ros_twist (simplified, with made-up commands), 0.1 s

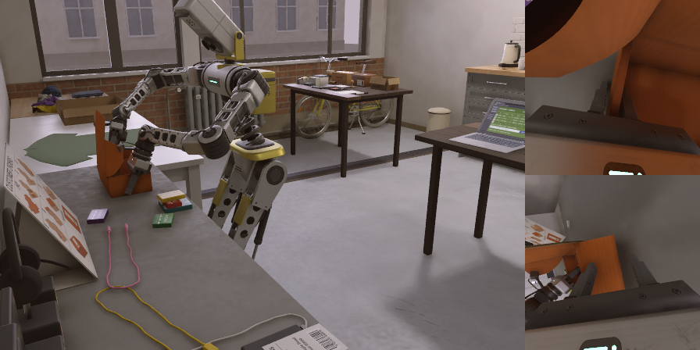R 504 -180 78, 41 61 -67, -1 -74 -68, 60. L 504 125 20, 46 4 -89, -1 -100 -5, 20. Base. Camera 771 1696 563, -43 -85 -31, -89 46 -2

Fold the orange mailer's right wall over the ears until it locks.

right_twist: {linear: {x: -0.004, y: 0.168, z: -0.009}, angular: {x: 0.07, y: -0.01, z: -0.01}}
right_gripper: {position: 0.060}
left_twist: {linear: {x: 0.000, y: 0.000, z: 0.000}, angular: {x: 0.00, y: 0.00, z: 0.00}}
left_gripper: {position: 0.020}
cmd_vel: {linear: {x: 0.000, y: 0.000}, angular: {z: 0.00}}
